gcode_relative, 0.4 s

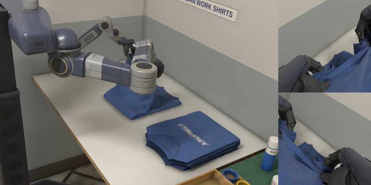R 541 -106 1003, 0 25 -97, 96 28 7, 1, tips 15 50 123, 22 65 125, 5 66 125, -12 57 121, -27 62 109. L 545 64 1003, -1 -25 -97, -96 28 -7, 0, tips 16 -50 122, 21 -65 125, 4 -65 124, -12 -57 120, -28 -62 110. Base. Camera -328 -1288 1692, 50 72 -47, 84 -54 7

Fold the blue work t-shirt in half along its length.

T1 G91 G1 X28.2 Y-0.1 Z-28.2 A0.2 B3.5 C0.3 S0.0
T2 G91 G1 X27.8 Y-0.9 Z-28.7 A-0.2 B3.3 C-0.2 S0.0
